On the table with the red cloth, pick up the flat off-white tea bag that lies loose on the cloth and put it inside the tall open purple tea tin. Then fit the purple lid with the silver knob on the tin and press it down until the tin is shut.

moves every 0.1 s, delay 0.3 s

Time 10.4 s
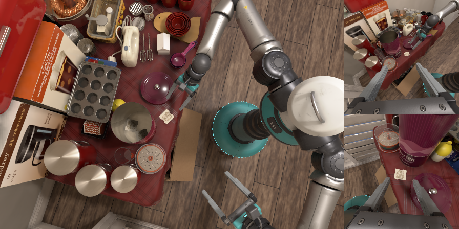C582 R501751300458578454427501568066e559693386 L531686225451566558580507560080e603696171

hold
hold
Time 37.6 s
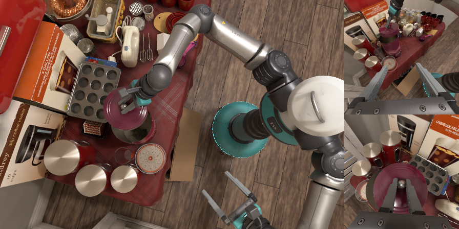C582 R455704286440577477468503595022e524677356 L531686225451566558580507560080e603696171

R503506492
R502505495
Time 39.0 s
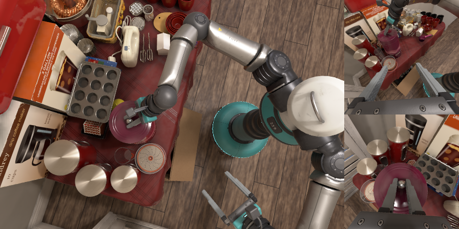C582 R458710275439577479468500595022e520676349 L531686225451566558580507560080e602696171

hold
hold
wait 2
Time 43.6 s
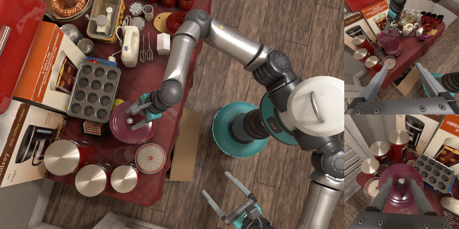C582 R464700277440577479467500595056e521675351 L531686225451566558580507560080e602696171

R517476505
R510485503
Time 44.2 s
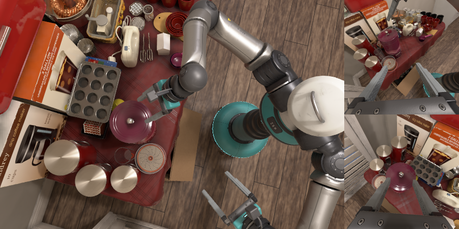C582 R476682282439577479467500595063e525667353 L531686225451566558580507560080e602696171

hold
hold
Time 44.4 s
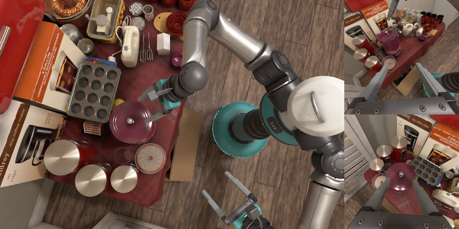C582 R477681282440577480467500595063e525666353 L531686225451566558580507560080e602696171

hold
hold
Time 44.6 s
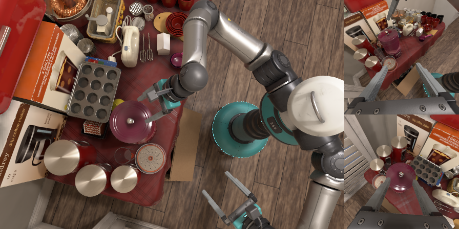C582 R477681282440577480467500595063e525666353 L531686225451566558580507560080e603696171

hold
hold
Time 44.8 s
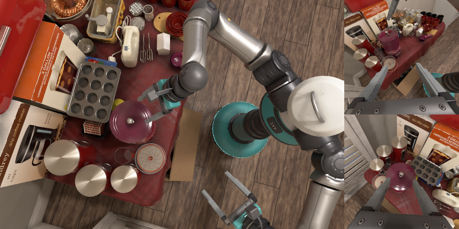C582 R476681281440577480467500595063e525666353 L531686225451566558580507560080e603696171

hold
hold
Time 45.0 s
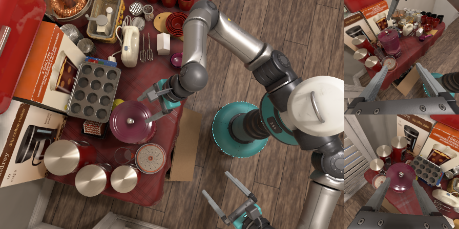C582 R476681281440577480467500595063e525666353 L531686225451566558580507560080e603696171

done
